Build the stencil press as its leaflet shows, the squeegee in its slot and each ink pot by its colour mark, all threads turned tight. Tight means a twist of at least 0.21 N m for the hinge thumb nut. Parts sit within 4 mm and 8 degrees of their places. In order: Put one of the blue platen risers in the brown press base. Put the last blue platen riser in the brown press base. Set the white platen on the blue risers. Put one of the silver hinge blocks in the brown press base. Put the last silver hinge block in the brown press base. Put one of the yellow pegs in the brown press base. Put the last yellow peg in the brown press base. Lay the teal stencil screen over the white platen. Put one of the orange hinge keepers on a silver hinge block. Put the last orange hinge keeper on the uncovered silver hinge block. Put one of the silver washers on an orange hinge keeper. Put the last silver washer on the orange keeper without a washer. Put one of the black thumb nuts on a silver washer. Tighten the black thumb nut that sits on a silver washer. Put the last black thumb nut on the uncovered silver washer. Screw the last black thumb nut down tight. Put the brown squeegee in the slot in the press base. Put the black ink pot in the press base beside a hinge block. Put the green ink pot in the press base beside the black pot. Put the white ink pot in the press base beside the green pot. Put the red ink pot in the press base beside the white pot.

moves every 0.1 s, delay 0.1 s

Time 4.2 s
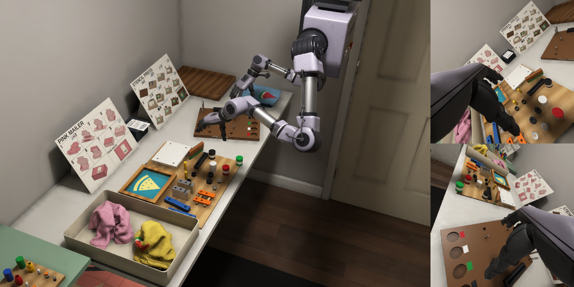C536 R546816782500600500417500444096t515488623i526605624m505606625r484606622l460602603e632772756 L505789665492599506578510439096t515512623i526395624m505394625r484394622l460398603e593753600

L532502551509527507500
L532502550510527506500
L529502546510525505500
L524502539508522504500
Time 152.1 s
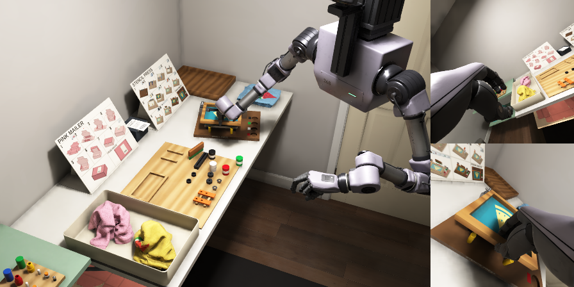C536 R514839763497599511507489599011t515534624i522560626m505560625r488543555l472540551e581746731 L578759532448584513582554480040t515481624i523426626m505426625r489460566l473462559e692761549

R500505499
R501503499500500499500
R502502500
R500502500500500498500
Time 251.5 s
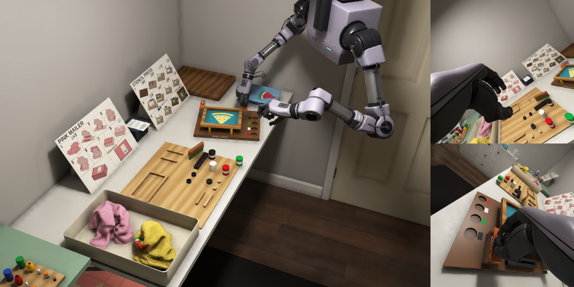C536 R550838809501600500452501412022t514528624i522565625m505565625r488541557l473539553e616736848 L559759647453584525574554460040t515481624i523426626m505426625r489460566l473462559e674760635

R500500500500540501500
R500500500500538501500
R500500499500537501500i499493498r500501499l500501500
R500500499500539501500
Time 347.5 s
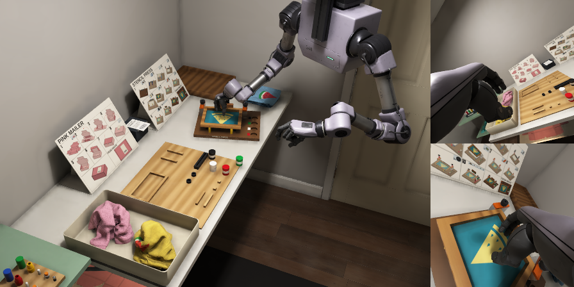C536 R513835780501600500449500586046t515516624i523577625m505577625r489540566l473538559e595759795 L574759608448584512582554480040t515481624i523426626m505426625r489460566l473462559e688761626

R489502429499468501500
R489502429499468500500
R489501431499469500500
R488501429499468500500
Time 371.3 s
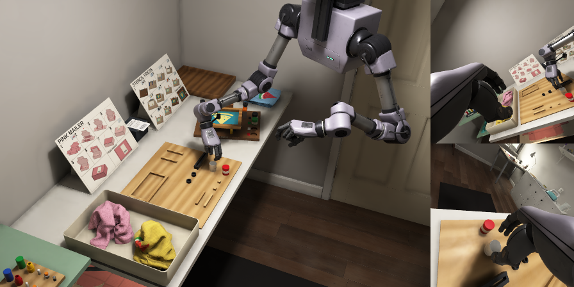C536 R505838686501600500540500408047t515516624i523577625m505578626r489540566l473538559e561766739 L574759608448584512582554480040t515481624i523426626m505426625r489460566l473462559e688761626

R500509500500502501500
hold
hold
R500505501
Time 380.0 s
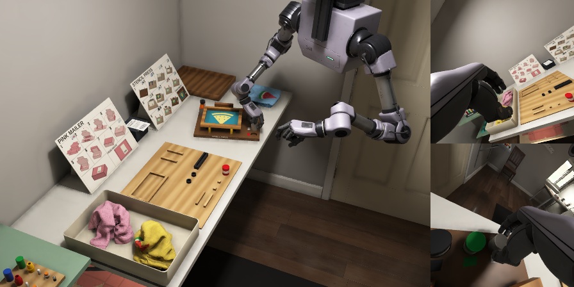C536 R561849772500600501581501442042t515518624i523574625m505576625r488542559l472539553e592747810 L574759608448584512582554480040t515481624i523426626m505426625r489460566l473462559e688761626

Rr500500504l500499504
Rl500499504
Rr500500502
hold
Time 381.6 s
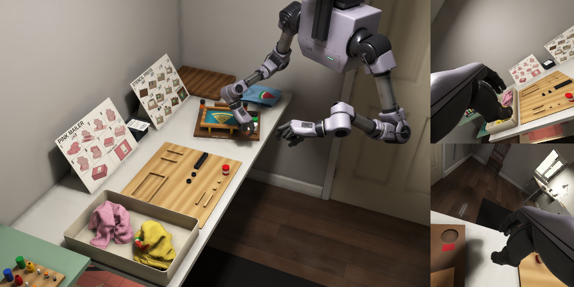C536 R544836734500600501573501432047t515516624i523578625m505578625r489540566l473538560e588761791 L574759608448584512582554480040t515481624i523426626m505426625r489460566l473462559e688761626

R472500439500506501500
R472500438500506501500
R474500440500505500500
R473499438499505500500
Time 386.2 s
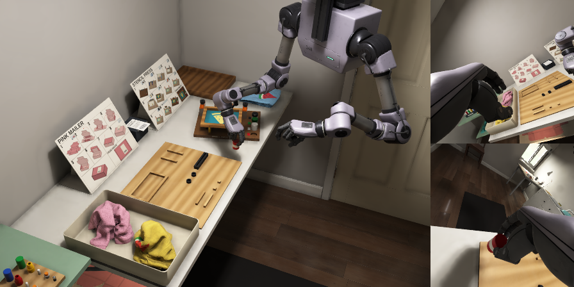C536 R534829707499600500561500420028t515525624i522568625m505568626r488542556l472540551e584771761 L574759608448584513582554480040t515481624i523426626m505426625r489460566l473462559e688760626

R529500559500499499500
R530500560
R531500560
R530502558500499500500
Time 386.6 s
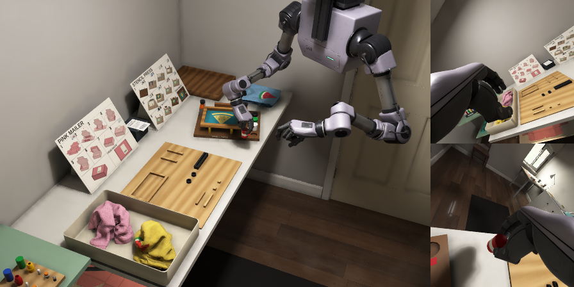C536 R546829732500600500562500421028t515525624i522568625m505568626r488542556l472540551e590761792 L574759609448584513582554480040t515481624i523426626m505426625r489460566l473462559e688760626

R530504559
R527513552
R519527538499499499500
R511534522t503521494r500501500l500501500
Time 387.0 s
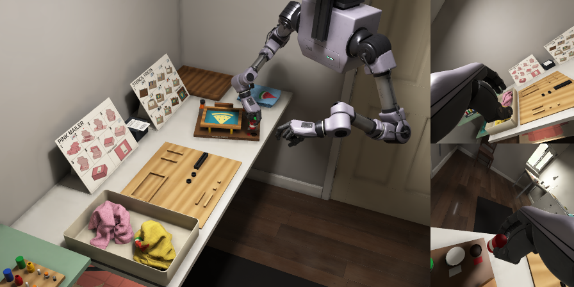C536 R558832755500600500562500422028t515525624i522568625m505568626r488542556l472540551e590741815 L574759609448584513582554480040t515481624i523426626m505426625r489460566l473462559e688760626

R505532510500499500500
R501522503
R501511500
hold
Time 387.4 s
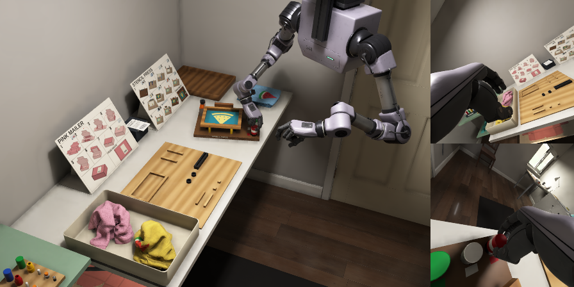C536 R560844759500600500563500422028t515525624i522568625m505568625r488543556l472540551e594746811 L574759608448584512582554480040t515481624i523426626m505426625r489460566l473462559e688761626

hold
hold
hold
R499501500499500501500
R499503500498500501500
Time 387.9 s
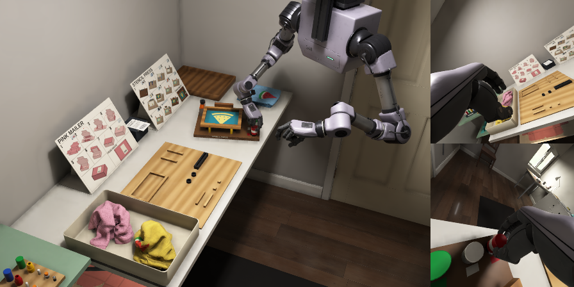C536 R560844759500600500563500423028t515525624i522568625m505568625r488543556l472540551e595746810 L574759608448584512582554480040t515481624i523426626m505426625r489460566l473462559e688761626

R499505501
R500506500
R501506500
R501506500
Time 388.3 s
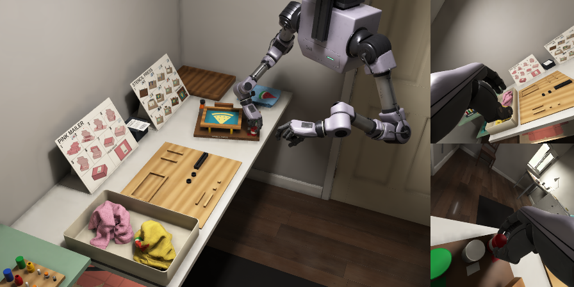C536 R560846759499600498563499422028t515525624i522568625m505568625r488543556l472540551e595747809 L574759608448584512582554480040t515481624i523426626m505426625r489460566l473462559e688761626

R500506500
R499506500
hold
R500501500
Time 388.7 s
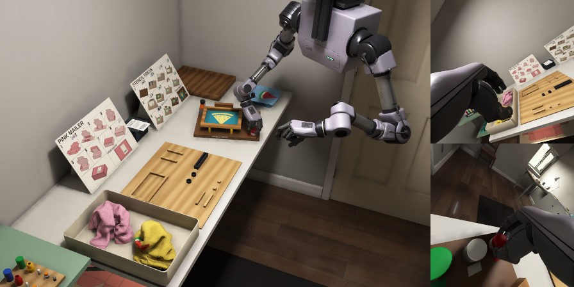C536 R560849759499600498563499423028t515525624i522568625m505568625r488543556l472540551e595749807 L574759608448584512582554480040t515481624i523426626m505426625r489460566l473462559e688761626

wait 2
R500501500t502519495i499490498m500489496
Rt501509498i500496499m500495498
Rt500499500i500501500m500500501
Rm500501500
Ri500501500m500501500
Rt500499500i500501500m500501499
Ri500502500m500502500
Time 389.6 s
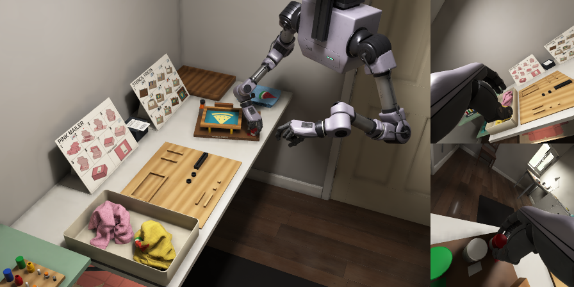C536 R560849759499600498563499423032t515523624i523570625m505570626r488543556l472540551e595749807 L574759608448584512582554480040t515481624i523426626m505426625r489460566l473462559e688761626

Rt500495500i501505500m500506500r500499502l500499501
Rt500495500m500506500r500499505l500499504
Rm500504500r500499505l501498506
Rr500499505l501498506
Rr500499505
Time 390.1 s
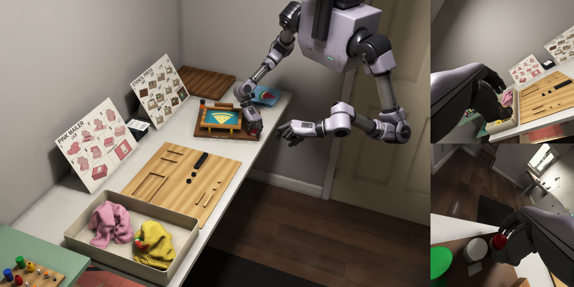C536 R560849759499600498563499423042t515518624i523575625m505576626r488542560l473539555e596749807 L574759608448584512582554480040t515481624i523426626m505426625r489460566l473462559e688761626

Rr500499504
Rr500499503l500500501
hold
R500499500l500500501
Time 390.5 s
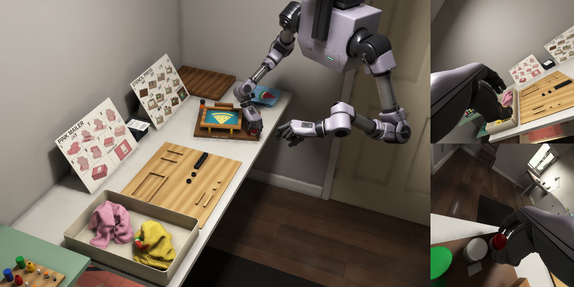C536 R560849759499600498563499423043t515518624i523575625m505576626r489540565l473538559e596749807 L574759608448584512582554480040t515481624i523426626m505426625r489460566l473462559e688761626

R500491500
R500478501
R501462501
R503450499
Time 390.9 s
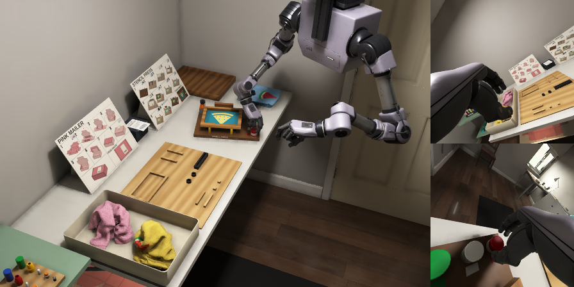C536 R560843759499600498563499422043t515518624i523575625m505576626r489540566l473538560e595746810 L574759608448584512582554480040t515481624i523426626m505426625r489460566l473462559e688760626

R510446493
R517450488
R523464484
R524479484
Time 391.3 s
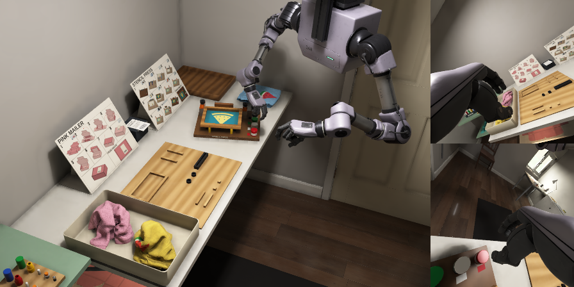C536 R564822756499600499563500423043t515518624i523575625m505576626r489540566l473538560e586727824 L574759609448584512582554480040t515481624i523426626m505426625r489460566l473462559e688760626

R517492488
hold
R500500499
hold
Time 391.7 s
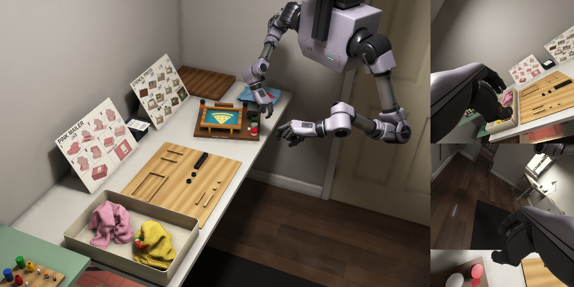C536 R570819752499600498563499423043t515518624i523575625m505576626r489540566l473538560e590726825 L574759608448584512582554480040t515481624i523426626m505426625r489460566l473462559e688761626

hold
hold
hold
hold
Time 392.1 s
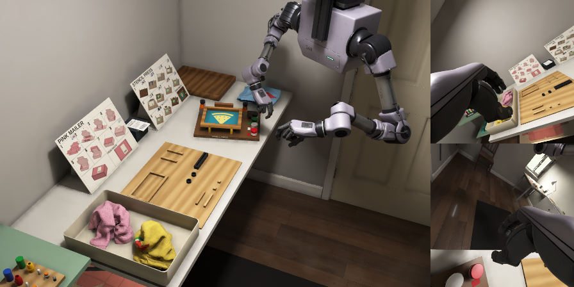C536 R570819752499600498563499423043t515518624i523575625m505576626r489540566l473538560e591726825 L574759608448584512582554480040t515481624i523426626m505426625r489460566l473462559e688761626

hold
hold
hold
hold
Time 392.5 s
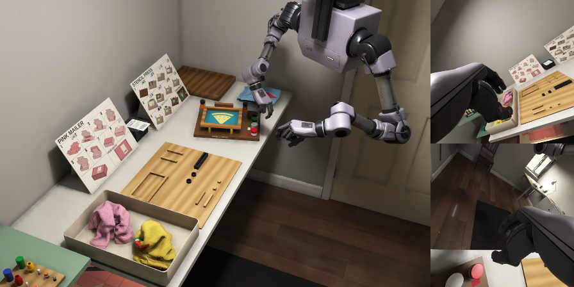C536 R570819752499600498563499423043t515518624i523575625m505576626r489540566l473538560e591726825 L574759608448584512582554480040t515481624i523426626m505426625r489460566l473462559e688761626

done
